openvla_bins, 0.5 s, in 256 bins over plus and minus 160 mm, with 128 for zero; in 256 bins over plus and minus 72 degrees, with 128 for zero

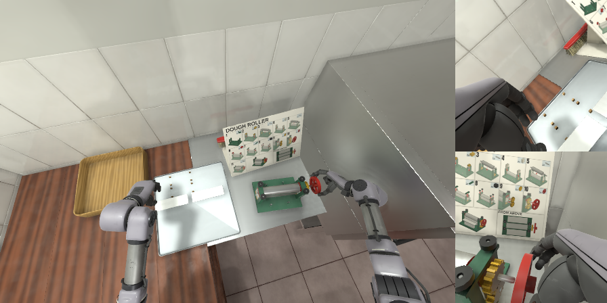R 431 159 851, -45 47 76, -3 -86 51, 75, tips 14 0 124, 25 93 125, 5 87 125, -11 40 64, -27 38 58. L -291 180 718, 0 46 89, 0 89 -46, 33, tips 15 -23 124, 23 -71 126, 5 -71 126, -11 -40 66, -27 -37 59. Base. Head 0 63. Camera 939, 0 -45 -89

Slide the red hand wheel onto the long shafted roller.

125 129 128 128 127 129 189 129 128 129 128 128 128 128 128 128 128 128 128 128 128 128 128 128 128 128 128 128 88 128 128 128 128 128 128 128 128 128 128 128 128 128 128 128 128 128 128 128 128
